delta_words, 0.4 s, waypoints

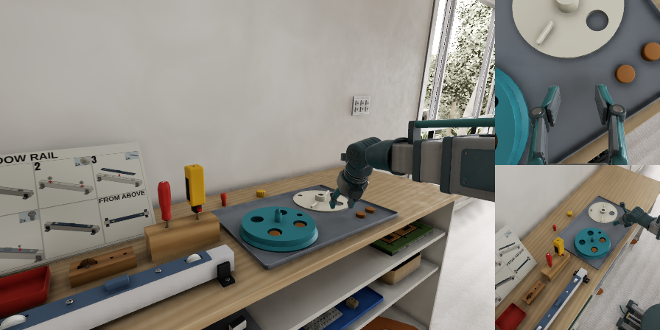R 297 326 762, -1 83 55, 100 0 1, 46. Base. Camera 397, 0 25 97, 100 1 0

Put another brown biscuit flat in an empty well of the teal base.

R right 82 down 12 away 39 tipaway 1 cw 8 B500500500
